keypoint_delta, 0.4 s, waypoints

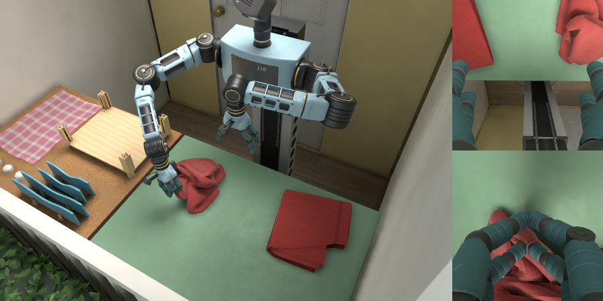R -281 1191 874, 16 97 -20, -69 25 68, 0, tips 19 -3 131, 19 6 132, -19 7 130, -19 -8 130. L -11 911 874, 0 100 0, -86 0 51, 112, tips 19 66 131, 19 -66 131, -19 -66 131, -19 66 131. Base. Camera 1282, -4 74 67, 100 6 0

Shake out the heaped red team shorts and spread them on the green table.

R512454498479505507480502510t500524484i500463473m500469478r500531478 L500500500500500500500500500 B500500500
